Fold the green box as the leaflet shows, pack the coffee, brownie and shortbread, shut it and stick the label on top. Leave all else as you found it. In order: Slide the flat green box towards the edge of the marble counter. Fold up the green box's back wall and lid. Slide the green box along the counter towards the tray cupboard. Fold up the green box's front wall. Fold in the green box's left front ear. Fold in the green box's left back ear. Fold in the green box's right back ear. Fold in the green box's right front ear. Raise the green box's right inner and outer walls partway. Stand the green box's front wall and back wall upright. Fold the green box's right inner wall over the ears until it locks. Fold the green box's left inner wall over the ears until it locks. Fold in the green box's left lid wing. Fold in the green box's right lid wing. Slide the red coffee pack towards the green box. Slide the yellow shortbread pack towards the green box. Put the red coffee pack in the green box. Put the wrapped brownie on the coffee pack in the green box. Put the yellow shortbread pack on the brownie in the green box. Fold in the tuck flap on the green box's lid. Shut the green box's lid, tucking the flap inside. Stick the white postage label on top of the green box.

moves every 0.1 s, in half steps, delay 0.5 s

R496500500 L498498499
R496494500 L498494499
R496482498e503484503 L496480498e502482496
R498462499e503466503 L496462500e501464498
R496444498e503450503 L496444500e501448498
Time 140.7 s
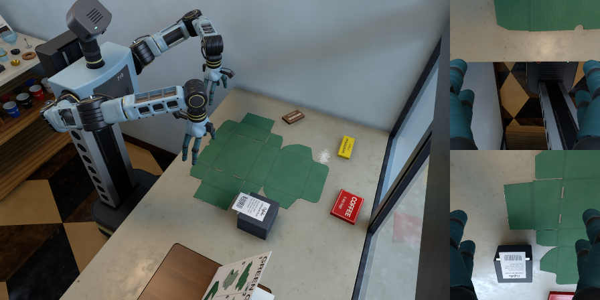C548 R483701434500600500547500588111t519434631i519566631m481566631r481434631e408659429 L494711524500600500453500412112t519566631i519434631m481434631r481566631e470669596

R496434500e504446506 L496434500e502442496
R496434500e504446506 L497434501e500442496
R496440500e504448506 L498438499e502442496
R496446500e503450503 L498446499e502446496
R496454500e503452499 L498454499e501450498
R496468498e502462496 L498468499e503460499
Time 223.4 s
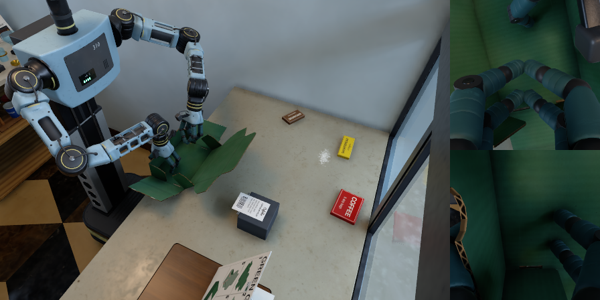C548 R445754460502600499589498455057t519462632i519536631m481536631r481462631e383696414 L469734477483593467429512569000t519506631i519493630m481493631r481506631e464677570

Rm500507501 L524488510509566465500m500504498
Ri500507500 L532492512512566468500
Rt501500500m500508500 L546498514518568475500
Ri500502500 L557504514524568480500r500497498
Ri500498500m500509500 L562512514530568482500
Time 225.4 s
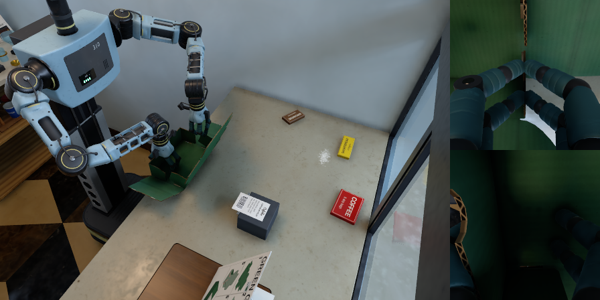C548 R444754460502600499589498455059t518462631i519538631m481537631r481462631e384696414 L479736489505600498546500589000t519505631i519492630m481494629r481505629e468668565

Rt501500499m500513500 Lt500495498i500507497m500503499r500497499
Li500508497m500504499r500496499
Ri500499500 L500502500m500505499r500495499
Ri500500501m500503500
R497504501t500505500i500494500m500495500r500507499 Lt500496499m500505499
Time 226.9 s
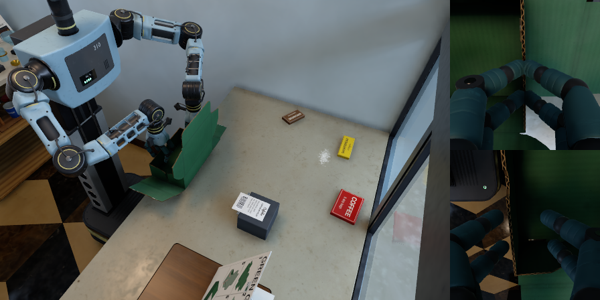C548 R441736461502600500589499455032t519473630i519521630m481532631r481476630e384693411 L474739491501600500545500589000t519504630i519494630m481495629r481504629e467670567

hold
hold
L498500499
hold
hold
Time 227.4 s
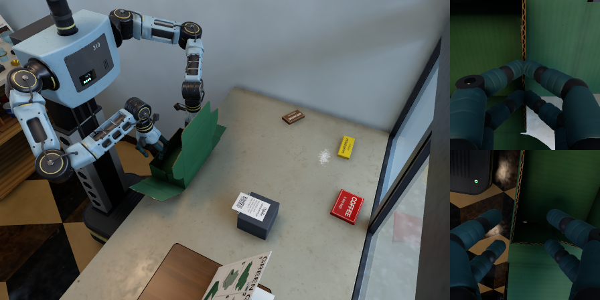C548 R438730455510599504596492473044t519470631i519530631m481530631r481470631e377688402 L474739491501600500546500589000t519503630i519494630m481494630r481504629e467670566

L499500502
hold
hold
hold
R494498499 L499502502
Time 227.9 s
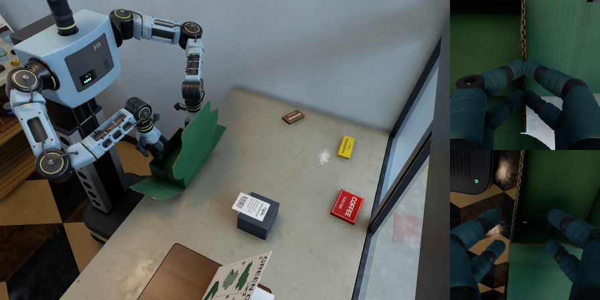C548 R438730455509599504596492473044t519470631i519530631m481530631r481470631e377688402 L474739491501600500545500589000t519503630i519494630m481494630r481504630e467670566

R489496495499498497500 L498504504
R480486476502480490500
R475478452505460478500
R470472428508444471500 L499504502
R467474416507438468500
R470482408507434470500
R476494406506432472500
R481504400504432476500
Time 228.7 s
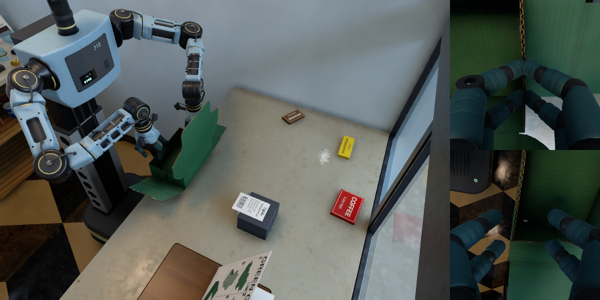C548 R437729454511599504596490475044t519470631i519530631m481530631r481470631e375687401 L474739492501600500545500589000t519503630i519494630m481494630r481504630e467670567

R483512390504432476500
R483516381503432477500
R481518378503430477500
R481518378502430475500
R483520381502432475500
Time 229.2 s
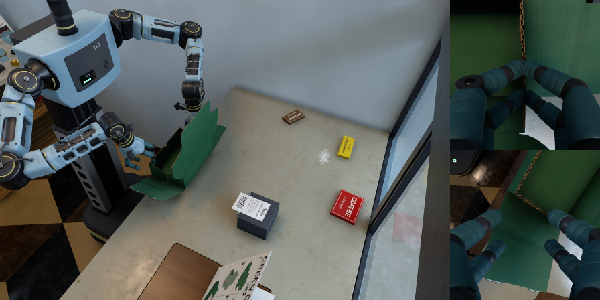C548 R431725437526595519594470517044t519470631i519530631m481530631r481470631e350677389 L474739492501600500545500589000t518503630i519494630m481494630r481504630e467670567

R485526395502438477500
R489540416502446481500
R496574450501462487500
R502602481
R502588501
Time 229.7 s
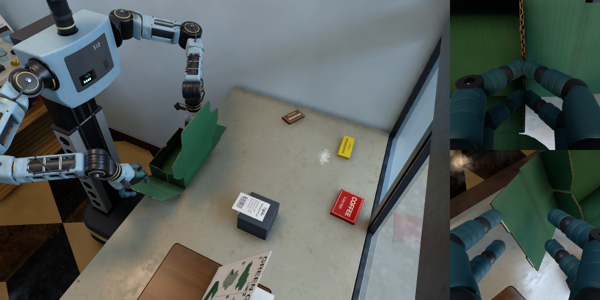C548 R428728413528589537568455557044t519470631i519530631m481530631r481470631e337669388 L474739492501600500545500589000t518504630i519494630m481494630r481504630e467670567

R504548511t500497500i500503500m500503500r500497500
R510502526
R518474543i500502500r500498500e508494497
R526460555e509488495
R528454560t500497500i500503500m500503500r500497500
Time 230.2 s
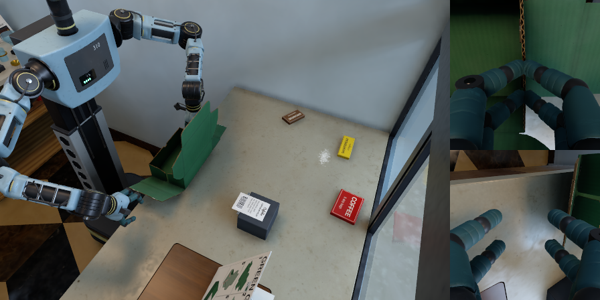C548 R426739396525584548539446575044t519470631i519530631m481530631r481470631e340675389 L474739492501600500545500589000t518503630i519494630m481494630r481504630e467670567

R531448564
R535448570t500496500i500506500m500505500r500495500
R539452580i500506500
R543460587t500495500i500508500m500505500r500495500
R542472588i500507500
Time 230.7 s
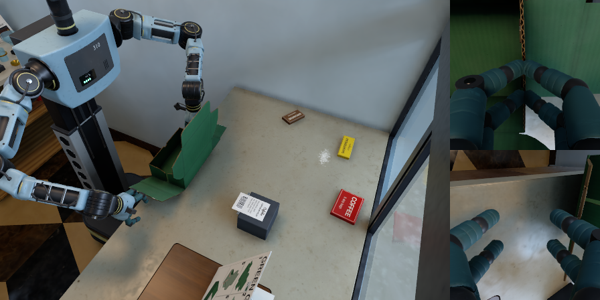C548 R429742402524585547538447575049t519467631i519533631m481533631r481467631e342676389 L474739492501600500545500589000t518503630i519494630m481494630r481504630e467670567

R543482587t500495500i500508500m500505500r500495500
R540494579i500507500
R535500570i500506499
R523502547
hold
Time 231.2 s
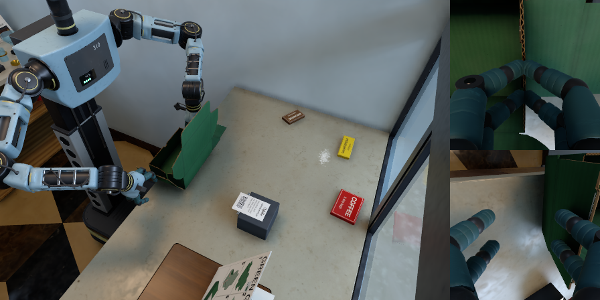C548 R436732417524585547538447576060t519462631i519539631m481538631r481462631e347676389 L474739492501600500545500589000t518503630i519494630m481494630r481504630e467670567

R504500511i500502500
R500500504
hold
Ri500502500
R505506513
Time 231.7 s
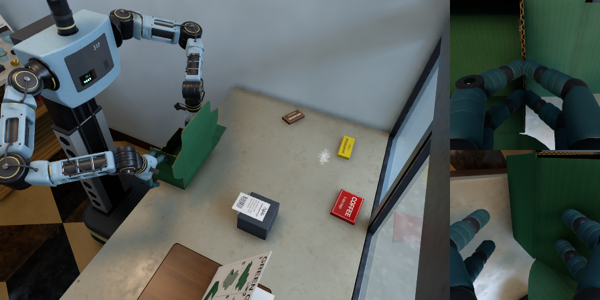C548 R444731432524585547538447576071t519457631i519545631m481542631r481458631e356681391 L474739492501600500545500589000t518503630i519494630m481494630r481504630e467670567

R514516532
R523530547i500502501
R525542553i500502501
R523548547
R518550539
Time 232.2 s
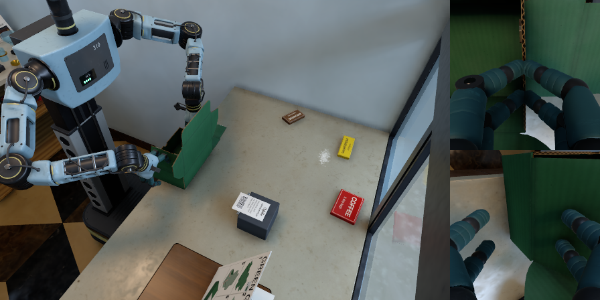C548 R444731433524584548538447575071t519457631i519544631m481543631r481458631e356681391 L474739492501600500545500589000t518503630i519494630m481494630r481504630e467670567

R509550524
R502550510
R500544504492500503500t499503500i500497500r500502500
R504532511481500509500e533500510
R507520514469500515500t500504500r500505500
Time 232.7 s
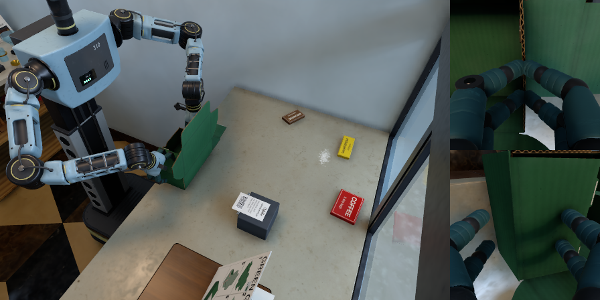C548 R449738441524584548538446575071t519457631i519545631m481542631r481457631e361685395 L474739492501600500545500589000t518503630i519494630m481494630r481504630e467670567

R507514514463500519500t500502500i500497500m500495500
R503512508463500519500t500504500i500492500m500490500r500508500
R501512503464500517500r500507500
R500512500467500516500t500506499i500491499m500489499r500509499
R498510499469502515500t500507499i500492499m500490499r500509499
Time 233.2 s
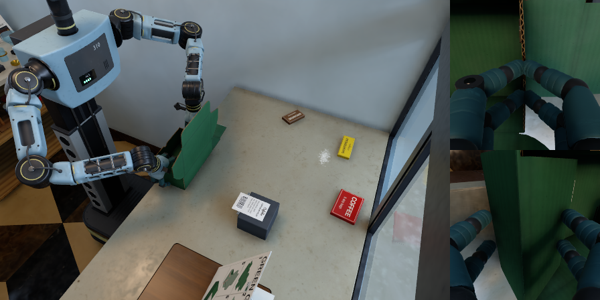C548 R450747444522588543539452578068t518459631i519544631m481544631r481459631e364689398 L474739492501600500545500589000t518503630i519494630m481494630r481504630e467670567

R498508499475502513500t500507499i500492499m500491499r500509499
R497506497480500511500
R497504497486500507500t500507499i500492499m500490499r500511498
R495502496t500508499i500491499m500489499r500511498
R495500496t500508499i500490498m500487498r500512498
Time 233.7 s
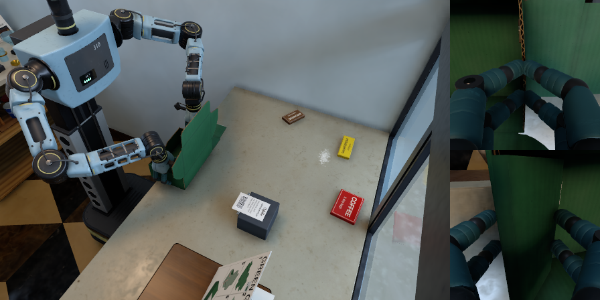C548 R450750444510598520544478587053t518465631i519535631m481534631r481467631e375687401 L474739492501600500545500589000t518503630i519494630m481494630r481504630e467670567

R496500494t500509499i500490498m500487497r500514497
R495500496t500510499i500490498m500487497r500515497
R495500496t500510498i500491498m500488497r500516496
R497498497t500510497i500490497m500487496r500516495
R497498497t500509497i500489497m500485495r500516494
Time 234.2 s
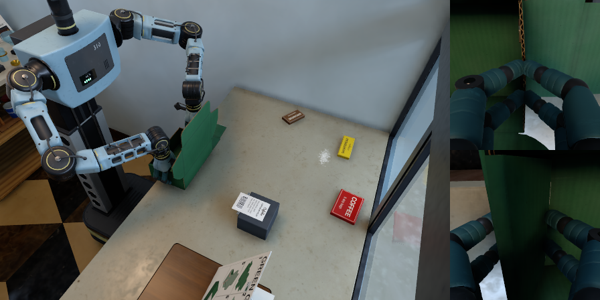C548 R450751443504600508545491589035t518474630i519526630m481526630r481475630e380687404 L474739492501600500545500589000t518503630i519494630m481494630r481504630e467670567

R495500496t500509497i500488496m500484494r500516494
R496500494t500509497i500487496m500483494r500517494
R496500494t500510497i500485495m500481493r500518493
R495500491t500510496i500484494m500480492r500519492
Rt500511496i500482493m500479491r500519491
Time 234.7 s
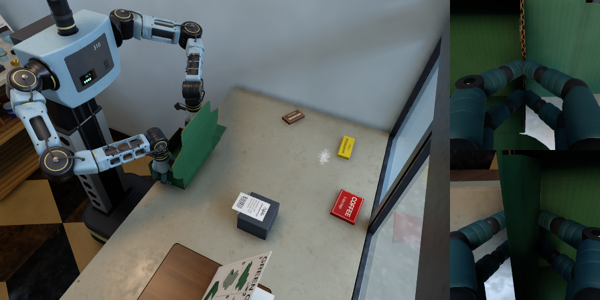C548 R449751442504600508545491589021t518481629i519519629m481519629r481482630e379687403 L474739492501600500545500589000t518503630i519494630m481494630r481504630e467670567

Ri500481493m500477491r500520491
Rt500512495i500480492m500477490r500522490
Rt500513495m500477490r500522489
Rt500513495m500479490r500523489
Rt500512495r500522488
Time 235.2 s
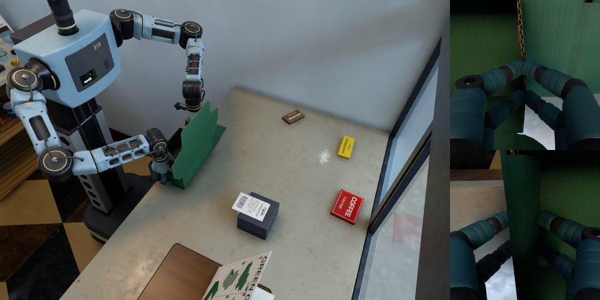C548 R449751441504600508545491589019t518483629i519518629m481519629r481484630e378687402 L475739492501600500545500589000t518503630i519494630m481494630r481504630e467670567

Rt500514495i500485494m500481491r500524488
hold
hold
R499500502514500493500t500510496i500487494m500483492r500520490
R498500499528500486500t500507497i500492496m500487494r500515492
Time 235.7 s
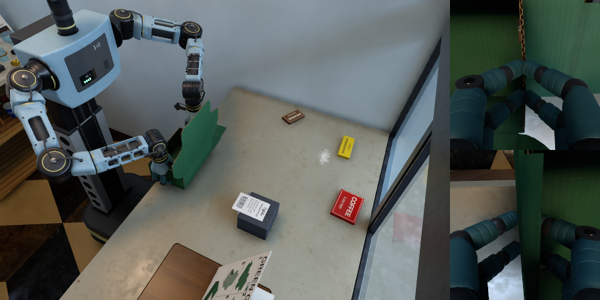C548 R448751440504600508545491589004t518488627i519509626m481510627r481489628e378686402 L474739492501600500545500589000t518504630i519493630m481494630r481504630e467670567

R496500498531500483500t500505498i500495498m500490496r500512495
R497498497530500482500t500503499i500497499m500492497r500509496
R496498498526500485500t500502499i500498499m500494497r500507497
R496500498525500487500t500501500i500498499m500494498r500506498
R496502498531498485500i500498499r500505498
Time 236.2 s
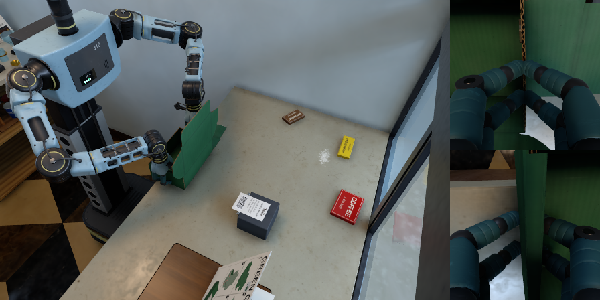C548 R448751440506599511545487588004t518489628i519510628m481510628r481490628e377686402 L474739492501600500545500589000t518503630i519493630m481494630r481504630e467670567

R496506498534500482500t500500501i500498500m500494498r500504499
R499508497531500483500r500503499
R499508497521500487500t500499500i500498499m500494497
R498508499m500495497r500503499
hold
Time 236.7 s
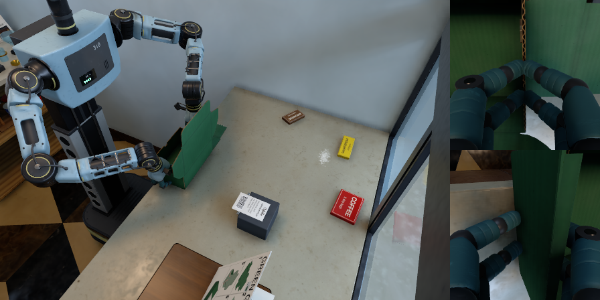C548 R448751440516593532542464583007t518489628i519512629m481513629r481490628e368688398 L474739492501600500545500589000t518503630i519493630m481494630r481504630e467670567

Ri500498499m500495498r500503500
Rr500502500
hold
hold
R498508499507500499500t500505498i500489496m500486494r500510497
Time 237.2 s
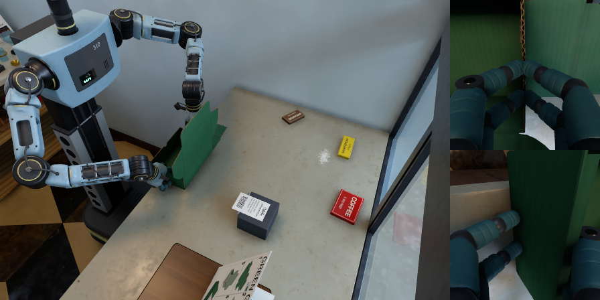C548 R448752440524586546538448576010t518487629i519514629m481514629r481489628e362689397 L474739492501600500545500589000t518503630i519494630m481494630r481504630e467670567

R498510499511500496500t500513494i500478489m500475487r500520490
Rt500515493i500475487m500471484r500524487
hold
Rm500473485r500524487
hold
hold
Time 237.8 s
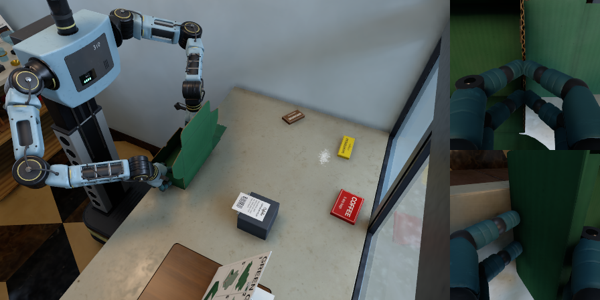C548 R448752440524585547538447576008t518488628i519513629m481513629r481490628e362690397 L474739492501600500545500589000t518503630i519494630m481494630r481504630e467670567

R497504501494500504500t500517491i500472483m500469480r500529482
R499500502482500512500t500518491i500471483m500467479
R500496504470500518500i500471482m500467478r500529482
R500492504465500520500
R502492505466500518500
R500494504469500515500e548486510
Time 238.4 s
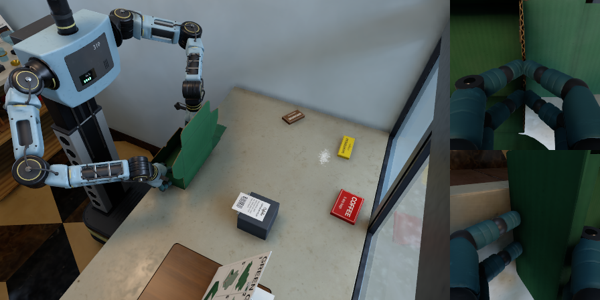C548 R448752440525585547538447576007t518489628i519512628m481513628r481490628e361690397 L474739492501600500545500589000t518503630i519494630m481494630r481504630e467670567

R500496504472500514500i500473483m500469479r500530481
R501498503475500513500
R501498503483500510500
Rt500519490i500475485m500471481r500531479
hold
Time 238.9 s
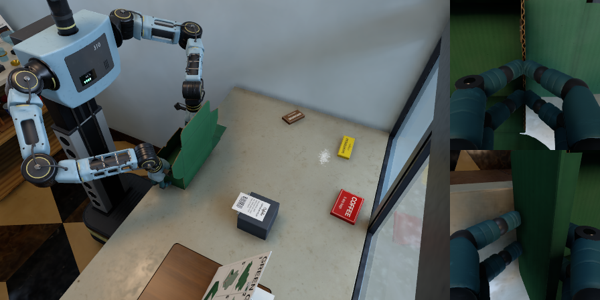C548 R448752440514595528543468584004t518490628i519510628m481511628r481491628e369688398 L474739492501600500545500589000t518503630i519494630m481494630r481504630e467670567

hold
hold
hold
R496498500
R493498501
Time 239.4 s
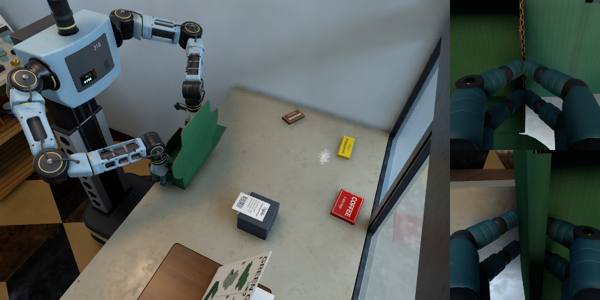C548 R448752440507599512545486588003t518489628i519508627m481509627r481490629e376686401 L474739492501600500545500589000t518503630i519493630m481494630r481504630e467670567

hold
R495498502
Rt500519489i500476485r500532477
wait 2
R498496499495498502500t500511495i500486493m500483491r500519489
R498488499491498505500t500501499i500499499m500498499r500502499
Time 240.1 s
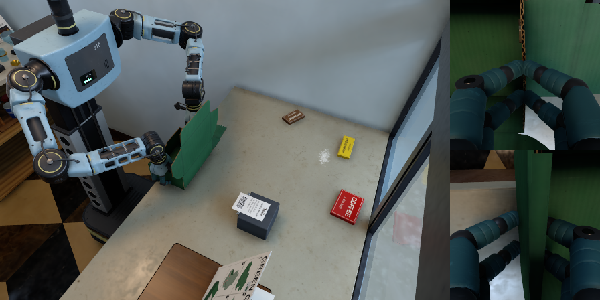C548 R448751440507599512545486588003t518489628i519509627m481509627r481490629e376686400 L474739492501600500545500589000t518503630i519494630m481494630r481504630e467670567

R500456500489498506500t500498500i500502500m500502500r500498500
R501420498491500505500t500496500i500503500m500504500r500497500 L498498499
R499394497492500503500t500496500i500503500m500503500r500496500 L497474497
R498390499494500504500r500497500 L497448503497498503500r500495498
R497410501491500505500m500501500r500497500 L491438544477496512500t500503500i500500499m500499499r500502500
R500436509489500506500t500499503i500502503m500502503r500501502 L487448595458494521500t500517501i500487500m500486500r500515501
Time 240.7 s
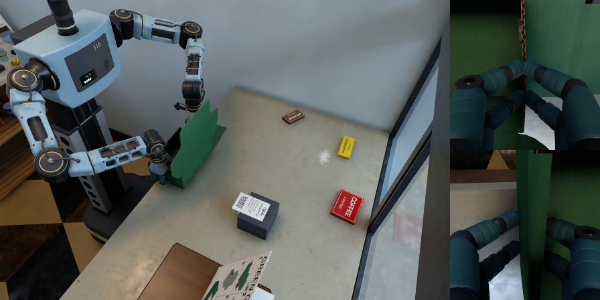C548 R447750440505599509545489589006t518488629i519510628m481510628r481488629e377686401 L474739492501600500545500589000t518504630i519493630m481494630r481504630e467670567

R510466537r500501502 L486470636444494528500t500525501i500478501m500478501r500524501
R520490568494500504500t500501502m500501503 L490492651440492528500i500479501m500479501r500522501
R527514584t500504500i500498501m500498501r500504500 L502526649444488523500t500512500m500487500r500514500
R527534577t500505500i500497501m500496501r500505500 L510554640452482520500
R517560551t500505500i500496500m500495500r500505500 L515578629458480516500
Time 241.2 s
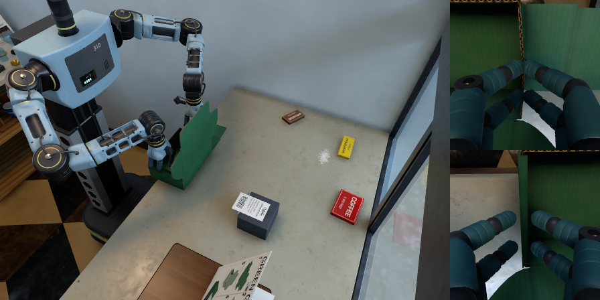C548 R448731439502600503545496589014t518484629i519514628m481514628r481484629e380679399 L474732495497600493544507589000t518506631i519492631m481492631r481507630e467667571

R508580526t500505500i500495500m500495500r500504500 L515594616463478514500
R499596508t500505500i500495500m500494500r500505500e496530518 L508612586474484508500
R497596501t500505500i500495500m500495500r500505500e494528515 L500622555
R498582499t500505500i500495500m500495500r500505500 L493592525
R498564499t500502500i500497500m500498500r500501500 L491552505
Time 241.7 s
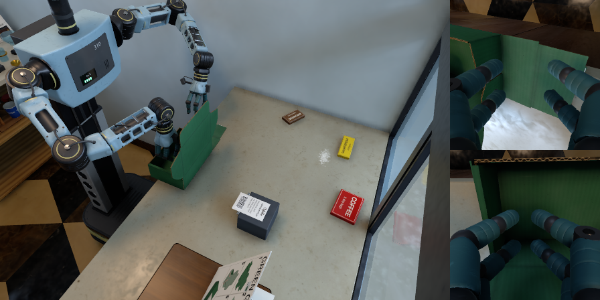C548 R452732453500600499545501589010t518487631i519514631m481513631r481488631e390680407 L473735524482587454532549581044t518531632i519470632m481470631r481530631e447662609

R496546498t500508496i500489495m500488494r500511495 L486516476
R495532498t500505498i500494497m500493497r500507497 L479502449
R496520498r500506498 L473498431
Rt500508497i500488495m500488495r500512495 L473492431
Rt500517491i500474485m500473484r500526484 L481470450
